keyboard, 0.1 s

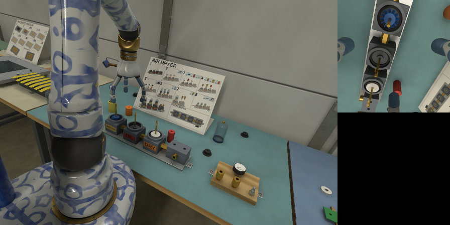R -126 328 692, -1 100 0, 67 0 74, 107, tips 0 -63 147, 53 31 147, -52 31 147. Base. Camera 510, 6 48 87, 99 -13 0

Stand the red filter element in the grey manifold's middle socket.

> d17 s2 e4 x16 thumb 0 3 0 index -4 -2 0 middle 3 -2 0
